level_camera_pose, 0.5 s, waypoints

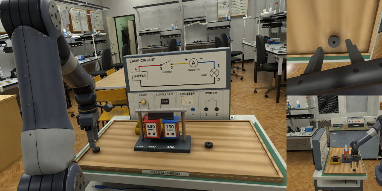R -228 372 744, 0 100 1, 1 1 -100, 50. Camera 1294, -3 27 96, 99 10 0
R443593436500600501501501400050

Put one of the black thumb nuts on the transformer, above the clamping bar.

R443601436500600501501501400046
